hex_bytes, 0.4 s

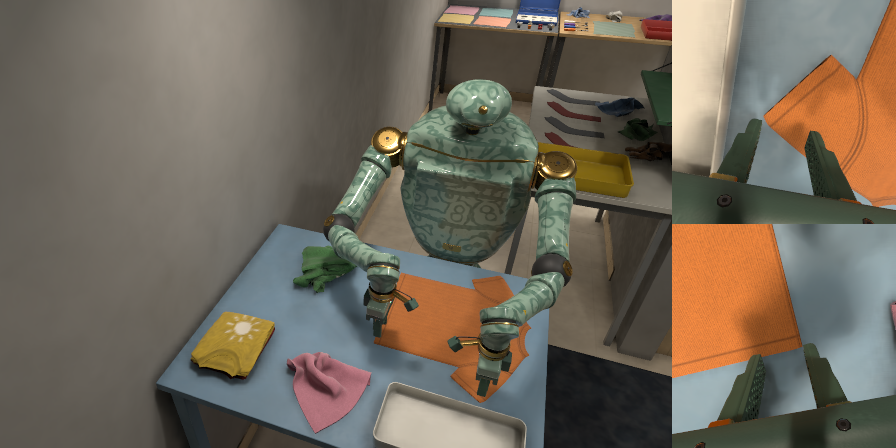R 103 1017 896, 0 100 1, -38 1 -92, 38. L 337 1019 719, 0 100 1, 33 -1 94, 43. Base. Camera 1072, -1 60 80, 100 2 0

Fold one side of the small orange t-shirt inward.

80A81080F8068037CAA8280E7DD8017F18038409C8800800800
